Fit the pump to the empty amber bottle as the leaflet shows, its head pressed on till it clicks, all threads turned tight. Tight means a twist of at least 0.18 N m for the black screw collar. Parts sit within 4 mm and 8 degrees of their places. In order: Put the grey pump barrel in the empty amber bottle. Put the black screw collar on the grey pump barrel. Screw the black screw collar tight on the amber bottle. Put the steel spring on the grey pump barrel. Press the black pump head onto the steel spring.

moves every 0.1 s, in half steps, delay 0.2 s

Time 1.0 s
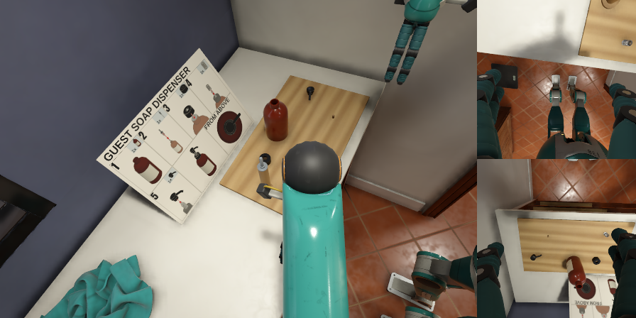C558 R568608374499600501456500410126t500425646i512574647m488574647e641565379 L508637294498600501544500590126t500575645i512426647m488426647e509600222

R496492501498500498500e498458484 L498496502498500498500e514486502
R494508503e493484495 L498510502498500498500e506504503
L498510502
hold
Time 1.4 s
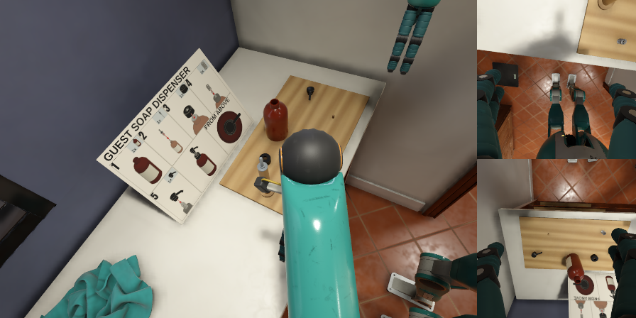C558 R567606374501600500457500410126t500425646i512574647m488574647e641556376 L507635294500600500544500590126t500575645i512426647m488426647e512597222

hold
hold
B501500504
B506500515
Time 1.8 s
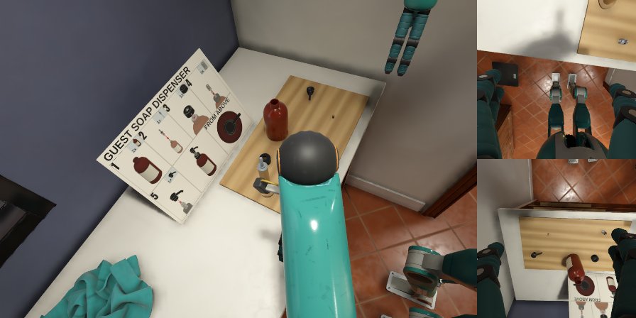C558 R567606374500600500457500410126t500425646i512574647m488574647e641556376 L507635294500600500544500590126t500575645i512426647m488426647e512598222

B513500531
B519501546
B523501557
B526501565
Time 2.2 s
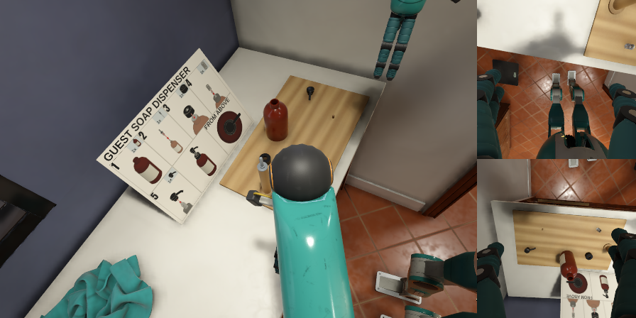C558 R554606370500600500464500407126t500425646i512574647m488574647e627556379 L501635286500600500537500593126t500575645i512426647m488426647e512597214

B527502569
B526502568
B525501562
B521501553
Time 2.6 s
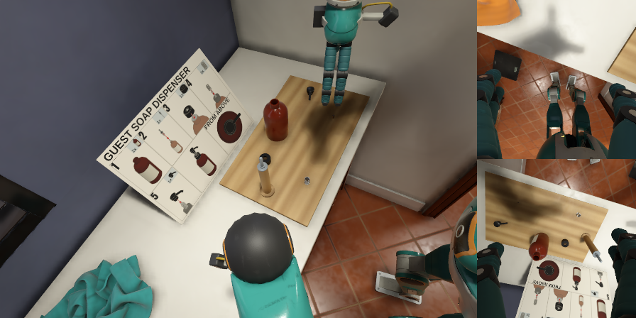C558 R519606354501600500487500401126t500425646i512574647m488574647e593556380 L487635260500600500514500599126t500575645i512426647m488426647e513597195

B516501541
B510500527
B504500511
hold
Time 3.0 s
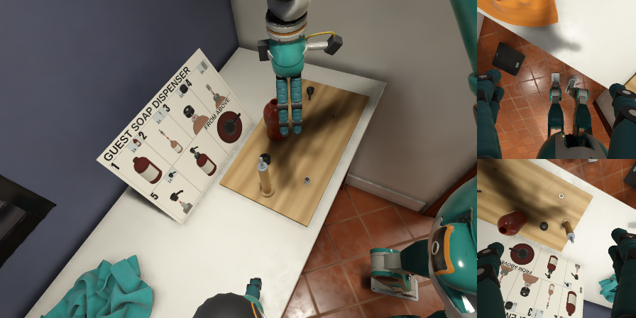C558 R504606344501600500497500400126t500425646i512574647m488574647e571556377 L482635247500600501504499600126t500575645i512426647m488426647e517597183

hold
hold
hold
hold
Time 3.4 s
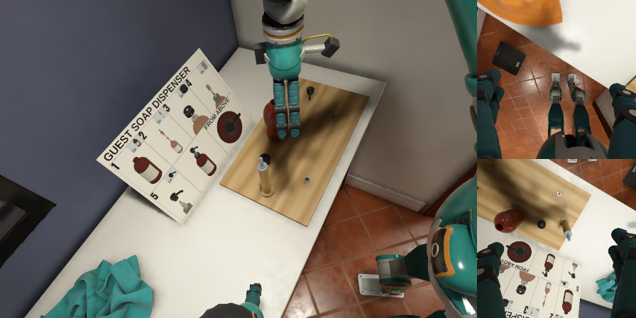C558 R505606344500600500497500400126t500425646i512574647m488574647e571556377 L483635247500600500504500600126t500575645i512426647m488426647e517597183

hold
hold
R491492507500498500500t500508500i500492500m500492500e492506501 L499500510503506508500t500492500i500508500m500509500e503490496
R480484513500496500500t500512500i500488500m500488500e482510500 L497502522506512517500t500488500i500512500m500512500e507480493
R464482525500494500500t500511500i500489500m500489500e473512494 L497504540510520530500t500489500i500511500m500511500e507488491
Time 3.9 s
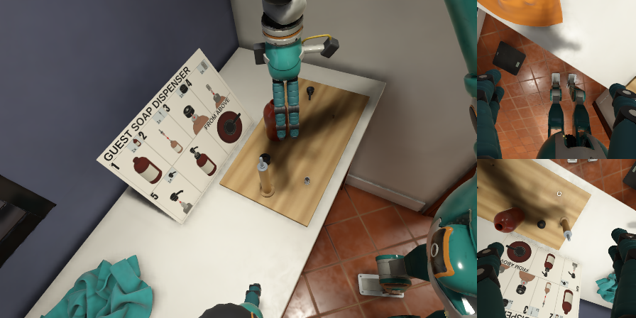C558 R504606344500600500498500400126t500425646i512573647m488573647e570557377 L483635247499600501504499600126t500575645i512426647m488426647e517597183

R451488538500490500500t500509499i500490499m500490499e463516491 L495506556515530540500t500491499i500511499m500511499
R450520540500488500500t500507500i500489500m500489500e464522497 L493510564520534545500t500493500i500511500m500511500
R457552537502488500500t500506500i500489500m500489500 L493510568524534548500t500494500i500511500m500511500e500538482
R468574530502488502500t500506500i500488500m500488500 L495510570528534548500t500494500i500512500m500512500
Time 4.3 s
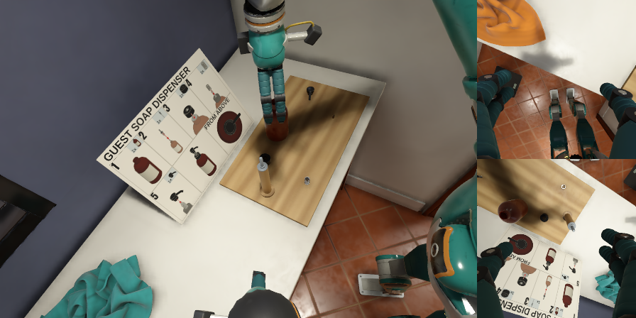C558 R495603351501600499503499400102t500439646i512559647m488559647e563560376 L481636257476596511523494597102t500561646i512442647m488442647e518597180

R479588523500488502500t500507500i500489500m500489500 L498512574530536544500t500493500i500512500m500512500
R487596518500488500500t500507500i500489500m500489500 L500512575531536540500t500493500i500512500m500512500
R490598517500488500500t500508500i500495500m500495500 L500514577533536539500t500492500i500512500m500512500
R492598513500488502500t500508500i500495500m500495500 L501516581535536539500t500491500i500512500m500512500
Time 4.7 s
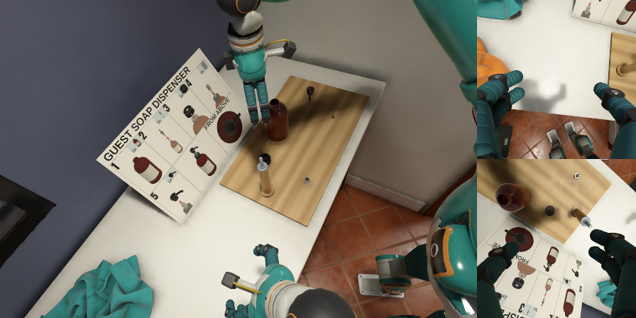C558 R489620357501600500513500401081t500447646i512545647m488545647e560566379 L480638274452578540551488585080t500553646i512455647m488456647e518608177

R494596511500488502500t500509500 L505518583535538537500t500491500i500512500m500512500
R497596510500488502500t500498500i500499500m500499500 L509520586536540533500t500491500i500512500m500512500
R499598510500490500500t500506499i500492499m500492499 L513522586536542531500t500490500i500505500m500505500
R501598508500488500500t500503500i500499500m500499500 L516526589534542529500t500488500i500505500m500505500
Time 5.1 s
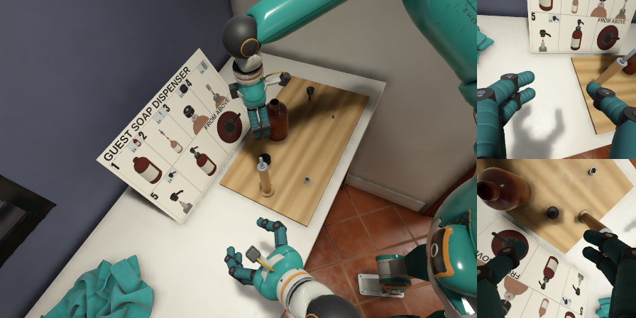C558 R488642360500600500522500402066t500456646i512539647m488539647e558572382 L480640292449550570576487564057t500543646i512469647m488469647e518625178

R501598508500488502500 L520528591535544527500t500488500i500503500
R501594508500488502500t500503500 L524528592535546525500t500498500i500502500m500502500
R501588508500490500500i500501500m500501500 L525526584533544523500t500492498i500508498m500508498
R499566506500492500500 L520518563526532518500t500496500i500501500m500501500
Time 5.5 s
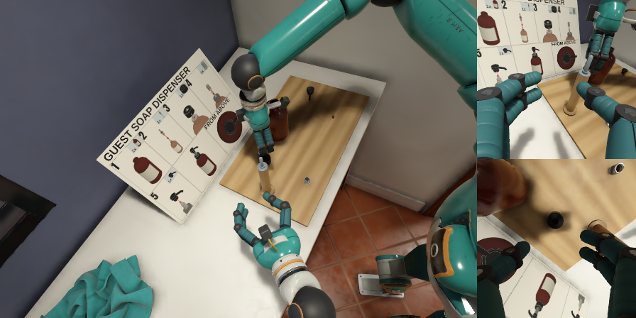C558 R488666362500600500532500405061t500459646i512538647m488538647e553578383 L486645315473515595596494528037t500530646i512476647m488476647e518638187

R500540502 L513512540515520510500t500491498i500505499m500505499
R500518500500498502500 L508506517507510505500t500484495i500510497m500510497
L501502504t500499500i500498500m500498500
Lt500504502i500495501m500495501
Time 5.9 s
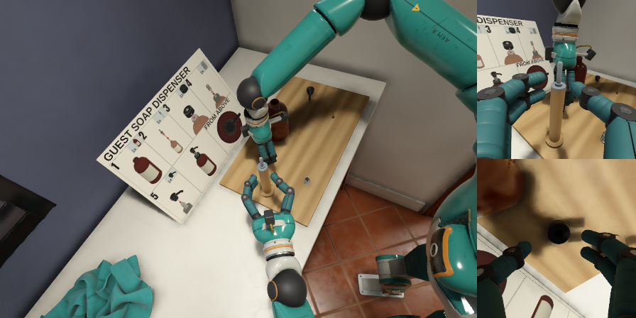C558 R488676362500600500535500406060t500461645i512538647m488538647e550582382 L489648325489501599599500511027t500524645i512480646m488480646e516638195

hold
hold
hold
R500506500t500505500i500495500m500495500 L499498508t500495500i500504500m500504500
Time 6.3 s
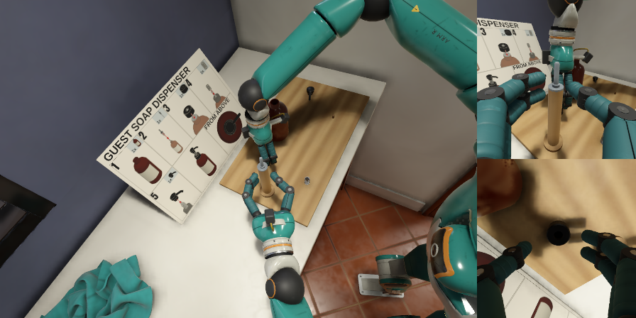C558 R488676362500600500535500406060t500461645i512538647m488538647e551582382 L490648325489500599599500511030t500524646i512477646m488477646e516638196

R502512498 L498496516
R502520498t500505500i500495500m500495500 L497496524t500495500i500504500m500504500
R502526498t500505500i500495500m500495500 L496496528t500495500i500504500m500504500
R502528500t500505500i500495500m500495500 L498498530t500495500i500504500m500504500
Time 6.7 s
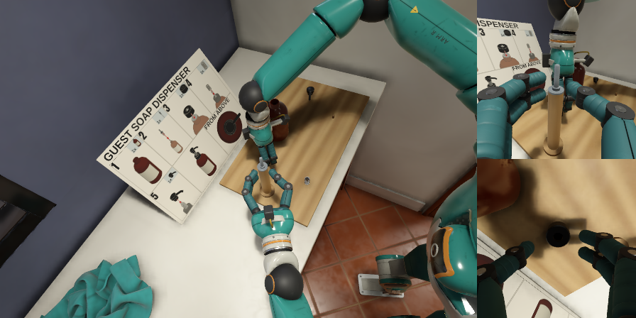C558 R488679362500600500535500406051t500465646i512534647m488534647e550583382 L489647328489500599599500511022t500520646i512481646m488481646e515638199

R500526500t500505500i500495500m500495500 L498498528t500495500i500504500m500504500
R500520500t500505500i500495500m500495500 L497500522t500495500i500504500m500504500
R500514500t500505500i500495500m500495500 L498500516t500495500i500504500m500504500
Rt500505500i500495500m500495500 Lt500495500i500504500m500504500
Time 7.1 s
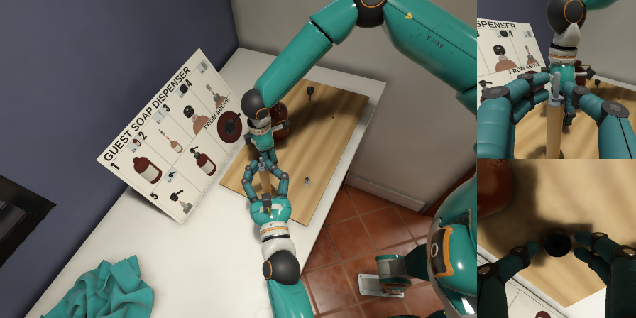C558 R488684362500600500535500406040t500471646i512528647m488528647e548585381 L488647334489500599599500511012t500514646i512485646m488485646e514638204

Rt500505500i500495500m500495500 L500500502t500495500i500504500m500504500
Rt500505500i500495500m500495500 Lt500499500i500505500m500504500
Rt500505500i500495500m500495500 Lt500499499i500501500m500501500
Rt500502499i500498499m500498499 Lt500494497i500503498m500503498
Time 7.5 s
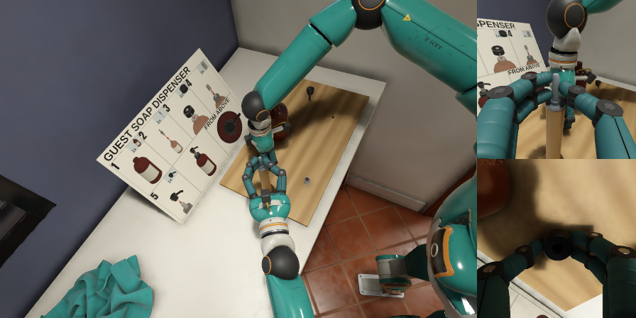C558 R488685362500600500535500406030t500476646i512523647m488523647e548585381 L488647335489500599599500511005t500511646i512488647m488488647e514638205

Rt500507497i500495498m500495498 Lt500488495i500506497m500506497
Rt500512496i500491497m500491497 Lt500485493i500509496m500509496
Rt500514495i500490497m500490497 Lt500487494
Ri500490497 L500498500i500510496
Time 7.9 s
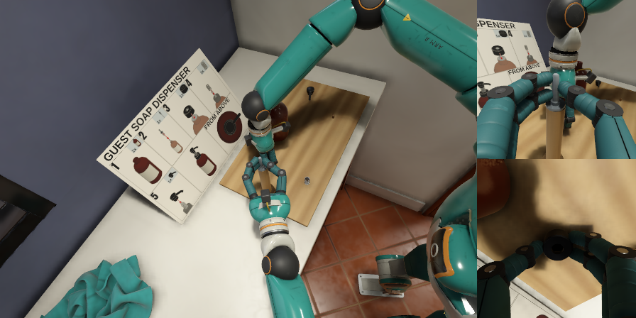C558 R488685362500600500535500406027t500478645i512522646m488522646e548585381 L488647335489500599599500511003t500509645i512488646m488489646e514638205

R500492500m500490497 L500484500
R500482500 L500466500
R505460505t500512496i500489497 L500436500
R511438510 L498412500
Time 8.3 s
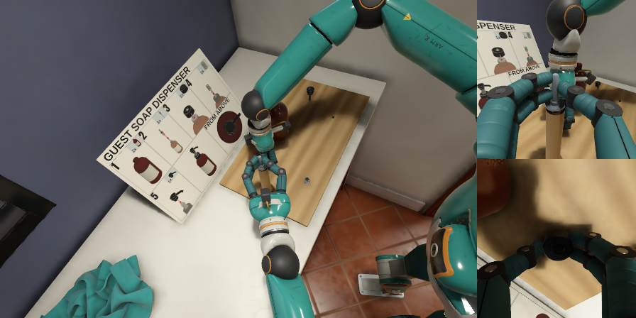C558 R489682362500600500535500406027t500478645i512522646m488522646e549584382 L488642335489500599599500511003t500509645i512488646m488489646e514636205

R522414517 L500396500
R533400525500500498500 L500394500
R538390531 L503396504
R540386534 L504404515
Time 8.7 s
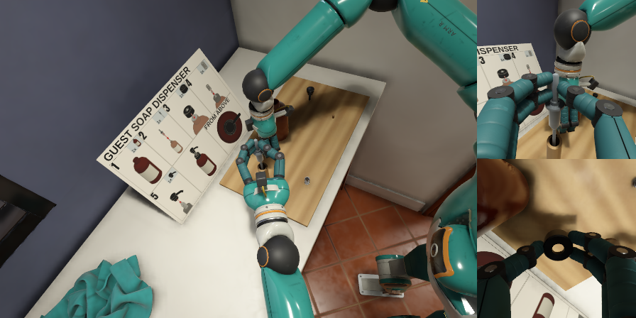C558 R493666366500600500535500406027t500478645i512522646m488522646e559578387 L488622335489500599599500511003t500509645i512488646m488489646e511620204

R540386532 L509430542
R543386528 L513460568
R547386526 L520486593
R549386525 L524500608
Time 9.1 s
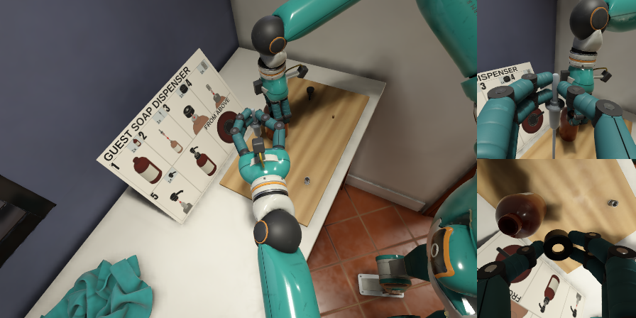C558 R502641372500600500535500406027t500478645i512522646m488522646e573575395 L490607344490500599599500510003t500509645i512488646m488489646e510608212

R554392517 L525508614500502500500
R560404506 L525508614
R563436484 L524506610
R559474466 L523508602
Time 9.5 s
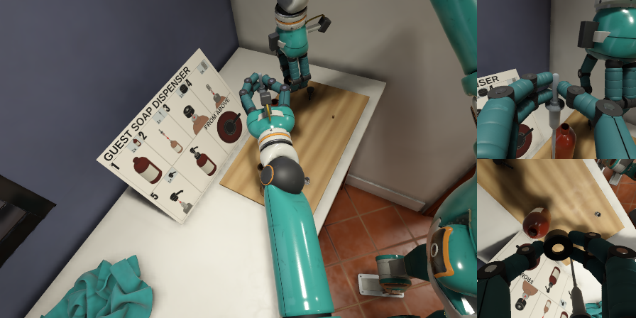C558 R513617376499600500536500407027t500478645i512522646m488522646e583577400 L495607368491501600600500509003t500509645i512488646m488489646e514608236

R541504463 L516506577
R524516471 L510504548
R510512483 L503502523
hold
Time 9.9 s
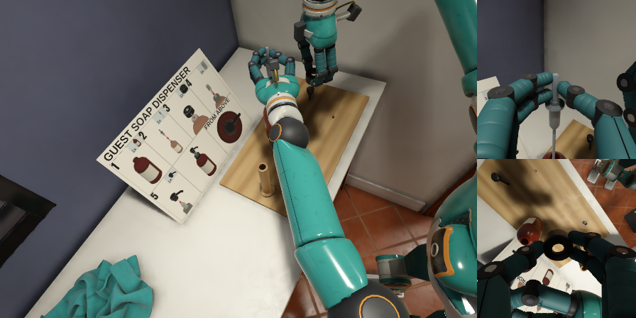C558 R523616370500600501535501407027t500478645i512522646m488522646e586580402 L499609385491501600600500509003t500509645i512488646m488489646e522605254

L498500500
hold
hold
L502504500502500502500
L504510499
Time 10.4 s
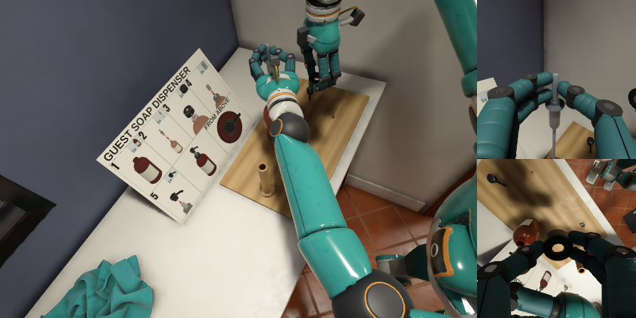C558 R523616369500600500535500406027t500478645i512522646m488522646e586580402 L499609386491500600600500509003t500509645i512488646m488489646e523605255

L506530499501500504500
L504548499
L504566501
L502574500
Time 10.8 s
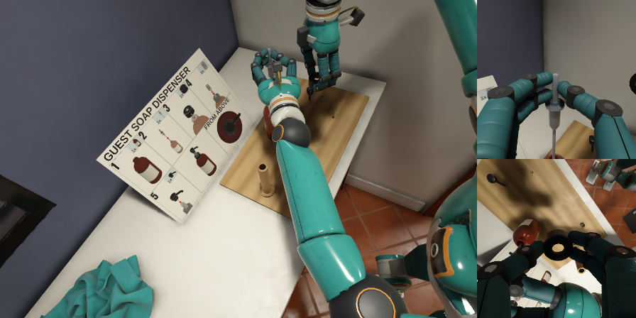C558 R523616369500600500535500406027t500478645i512522646m488522646e586580402 L500616386490499600600503510003t500509645i512488646m488489646e522613255

L500574500
L500568500
L500558500
L502548500
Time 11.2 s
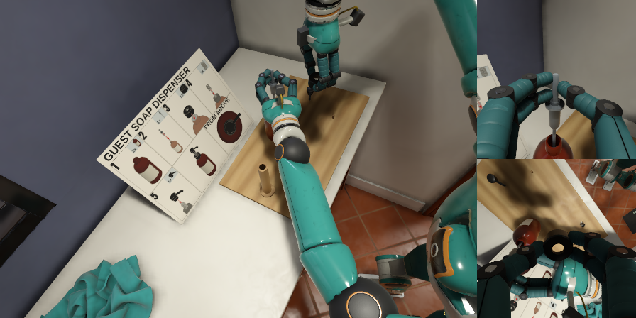C558 R523616369500600500535500406027t500478645i512522646m488522646e586580402 L500630386490499600600503510003t500509645i512488646m488489646e524625255

L500544500
L500542500
L500536500
L500528500
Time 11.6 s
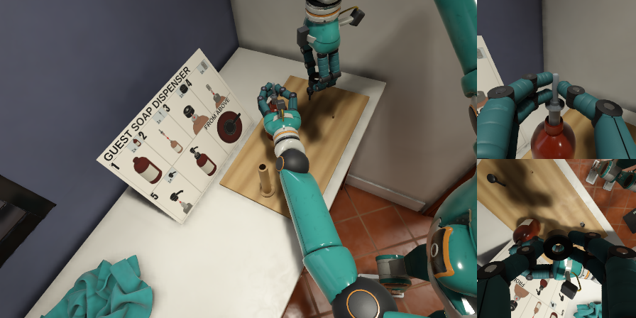C558 R523616369500600500535500407027t500478645i512522646m488522646e586580402 L500640386490499600600503510003t500509645i512488646m488489646e526631256

L498520500
L500510500
L500504500
hold
